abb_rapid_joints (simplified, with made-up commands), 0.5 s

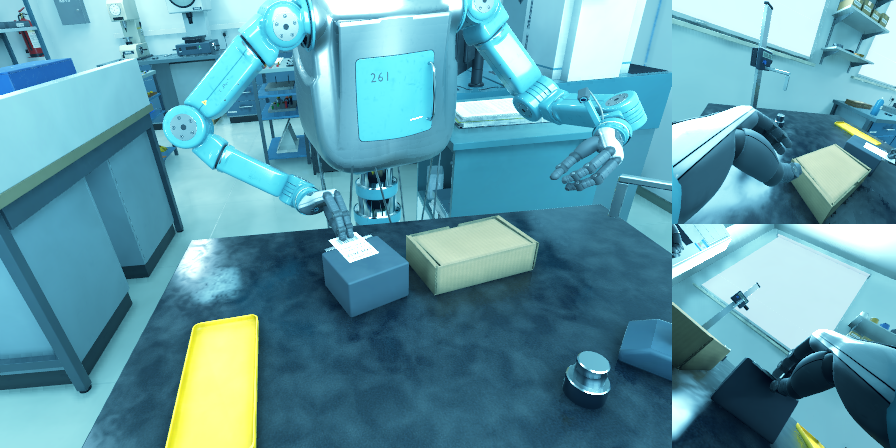R joints 3 57 -65 113 -93 -67 126, 379 -232 79, 85 10 -52, 52 7 85, 2, tips 15 37 126, 21 54 126, 4 55 126. L joints 19 36 -10 95 96 -58 0, 484 178 153, -16 -83 -53, -96 26 -12, 26, tips 16 -26 124, 21 -67 125, 4 -67 125. Torso joints 306. Base. Camera 1023 -439 477, -84 25 -48, 32 94 -8
T_ROB_R: MoveAbsJ [2.8,56.5,-65.3,113.3,-92.9,-67.0,126.0], v10, fine, tool0;
T_ROB_R: g_MoveTo 2.4;
T_ROB_R: Set_thumb [14.6,37.4,125.5];
T_ROB_R: Set_index [21.2,54.5,126.1];
T_ROB_R: Set_middle [3.9,55.1,126.1];
T_ROB_L: MoveAbsJ [18.9,36.0,-10.4,95.1,95.7,-57.6,0.1], v10, fine, tool0;
T_ROB_L: g_MoveTo 25.8;
T_ROB_L: Set_thumb [15.7,-26.3,124.3];
T_ROB_L: Set_index [21.1,-67.1,125.1];
T_ROB_L: Set_middle [4.2,-67.2,125.0];
Set_torso [306.2];
Set_base [0.0,0.0,0.0];

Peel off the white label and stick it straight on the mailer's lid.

T_ROB_R: MoveAbsJ [3.0,56.4,-65.2,113.1,-92.8,-66.9,126.0], v10, fine, tool0;
T_ROB_R: g_MoveTo 0.0;
T_ROB_R: Set_thumb [16.9,57.5,117.2];
T_ROB_R: Set_index [20.3,42.0,120.1];
T_ROB_R: Set_middle [4.8,44.7,121.7];
T_ROB_L: MoveAbsJ [18.9,36.0,-10.4,95.0,95.7,-57.6,0.1], v10, fine, tool0;
T_ROB_L: g_MoveTo 25.9;
T_ROB_L: Set_thumb [15.7,-26.7,124.1];
T_ROB_L: Set_index [21.1,-67.4,125.1];
T_ROB_L: Set_middle [4.2,-67.5,125.0];
